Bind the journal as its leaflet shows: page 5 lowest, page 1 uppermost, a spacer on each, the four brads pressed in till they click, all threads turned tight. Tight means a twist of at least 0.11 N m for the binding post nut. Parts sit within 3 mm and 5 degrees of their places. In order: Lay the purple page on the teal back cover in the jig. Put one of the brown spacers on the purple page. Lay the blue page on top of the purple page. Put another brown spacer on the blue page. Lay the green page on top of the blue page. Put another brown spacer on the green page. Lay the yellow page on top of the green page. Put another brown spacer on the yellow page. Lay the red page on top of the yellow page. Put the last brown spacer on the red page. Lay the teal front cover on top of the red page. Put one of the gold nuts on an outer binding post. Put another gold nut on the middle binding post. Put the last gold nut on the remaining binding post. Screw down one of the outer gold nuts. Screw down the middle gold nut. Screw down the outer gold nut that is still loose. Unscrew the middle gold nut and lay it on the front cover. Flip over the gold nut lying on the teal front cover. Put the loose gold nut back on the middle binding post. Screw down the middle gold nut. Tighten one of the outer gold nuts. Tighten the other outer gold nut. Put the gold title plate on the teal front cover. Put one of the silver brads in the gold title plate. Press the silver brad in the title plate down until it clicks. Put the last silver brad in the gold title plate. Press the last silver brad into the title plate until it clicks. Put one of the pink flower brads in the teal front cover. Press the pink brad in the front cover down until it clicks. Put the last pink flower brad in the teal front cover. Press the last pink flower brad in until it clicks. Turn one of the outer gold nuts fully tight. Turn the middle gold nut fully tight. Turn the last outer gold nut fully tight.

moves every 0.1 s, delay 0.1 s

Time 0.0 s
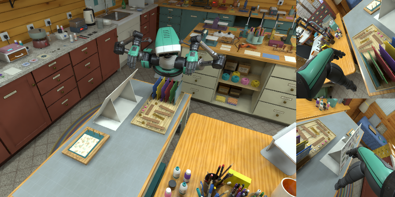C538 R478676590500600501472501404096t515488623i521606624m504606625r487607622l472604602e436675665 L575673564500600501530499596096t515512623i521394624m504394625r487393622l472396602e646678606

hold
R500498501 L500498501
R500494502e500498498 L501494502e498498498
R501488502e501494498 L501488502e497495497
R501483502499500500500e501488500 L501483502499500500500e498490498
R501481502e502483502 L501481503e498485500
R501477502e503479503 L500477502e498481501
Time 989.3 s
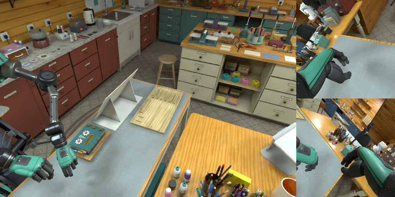C538 R403674355526597500597474499004t515537624i523556626m506556626r490540566l479539560e299672331 L402714382498600499445500584026t515473624i523433625m507433625r490459566l479461559e362648483

B501497505
hold
hold
hold
hold
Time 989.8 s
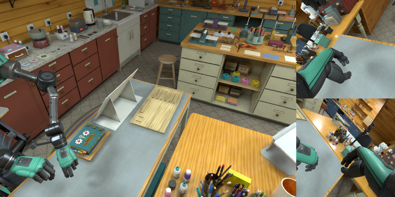C538 R404674354526597500597474501004t515537624i523556626m506556626r490540566l479539560e300672328 L402714381498600499443500582026t515473624i523433625m507433625r490459566l479461559e361648481

hold
L508493507502494505500t500502500i500498500m500499500
L514485514504488509500
L518482518505484511500t500501500i500499500m500499500
L516487519506484511500
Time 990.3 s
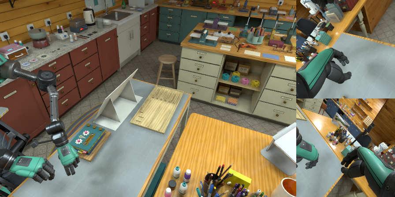C538 R404673354526597500597474501004t515537624i523556626m506556626r490540566l479539560e300672328 L404711384493600501437494578028t515475624i523432625m507432625r490459566l479461559e362646481

L515490519506483510500
L514492520506483508500
L513493521506482507500
L512494522507482506500
L510496522507482505500
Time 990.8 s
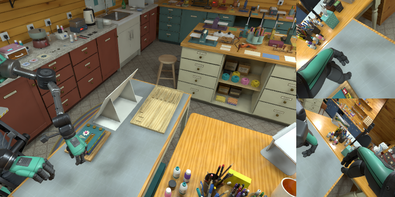C538 R404673354526597500597474501004t515537624i523556626m506556626r490540566l479539560e300672328 L411705393476597506420476555028t515475624i523432625m507432625r490459566l479461559e363642480

L509497523506482504500e502489498
L508498524506481503500
L507498525506481502500
L505499525506481501500
L504500526506481501500
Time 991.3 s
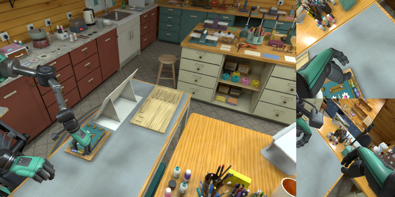C538 R404673354526597500597474501004t515537624i523556626m506556626r490540566l479539560e300672328 L414702405467594507409466524028t515475624i523432625m507432625r490459566l479461559e364638481

L504502526506481500500
L503502526506481500500
L502502526505481499500
L501502527505481499500
L500504527505481498500e501495508
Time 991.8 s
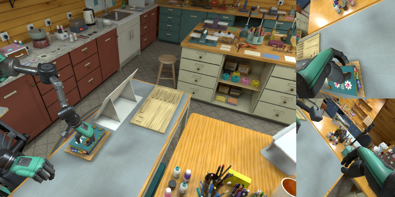C538 R404673354526597500597474501004t515537624i523556626m506556626r490540566l479539560e300672328 L415702417465594505407466489028t515475624i523432625m507432625r490459566l479461559e364637486

L500504527505481498500
L499505528505481497500
L498505528504481497500
L497506528504481496500
L497506528504481496500
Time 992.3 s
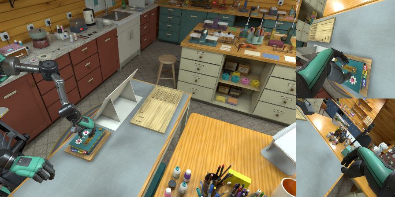C538 R404673354526597500597474501004t515537624i523556626m506556626r490540566l479539560e300672328 L414704431469595501414472456028t515475624i523432625m507432625r490459566l479461559e364637493

L497507528504481496500
L496508528504481496500
L496508529504481495500e498500510
L495508529504481495500e498500510
L494508529503481495500e498501511
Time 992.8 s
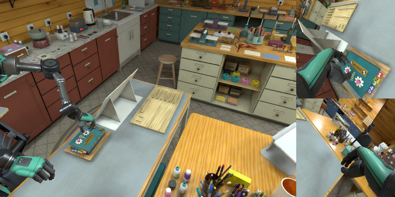C538 R404673354526597500597474501004t515537624i523556626m506556626r490540566l479539560e300672328 L412706443475597499430481431028t515475624i523432625m507432625r490459566l479461559e363638500

L493510529503482495500
L494511529503482494500
L494511529503482493500
L493512530503481493500
L492513530502481493500
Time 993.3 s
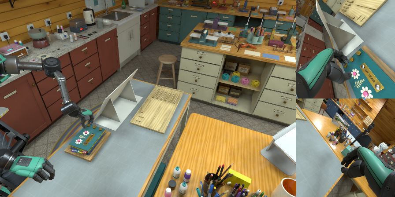C538 R404673354526597500597474501004t515537624i523556626m506556626r490540566l479539560e300672328 L408711459488599498457493410028t515475624i523432625m507432625r490459566l479461559e360640508

L492516530502482493500
L493517529502483493500e494505511
L496512519502489495500
hold
hold
